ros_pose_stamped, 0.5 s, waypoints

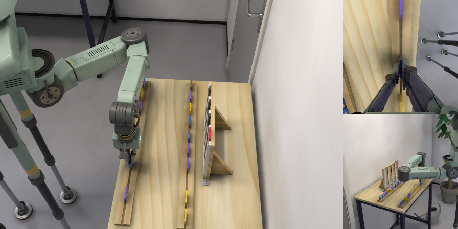R 449 -242 58, 0 0 -100, -92 39 0, 5. Base. Camera 368 -939 1156, 20 59 -78, 95 -32 0
pose: {position: {x: 0.4489, y: -0.2422, z: 0.0585}, orientation: {x: 0.553, y: -0.833, z: 0.002, w: 0.000}}
gripper: {position: 0.0052}
base: {forward: 0.0000, left: 0.0000, turn_left: 0.000}

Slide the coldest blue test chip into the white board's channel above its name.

pose: {position: {x: 0.4724, y: -0.2457, z: 0.1388}, orientation: {x: 0.750, y: -0.661, z: 0.000, w: 0.002}}
gripper: {position: 0.0000}
base: {forward: 0.0002, left: 0.0002, turn_left: 0.000}
